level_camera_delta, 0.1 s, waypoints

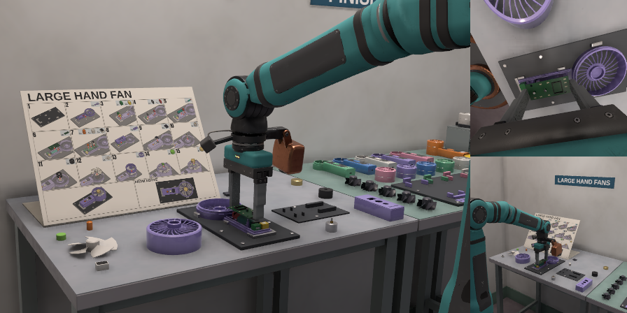R 30 323 1071, 0 100 0, -53 0 85, 79. Camera 373, 0 20 98, 100 -2 0

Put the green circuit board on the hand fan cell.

R500506500500500499491
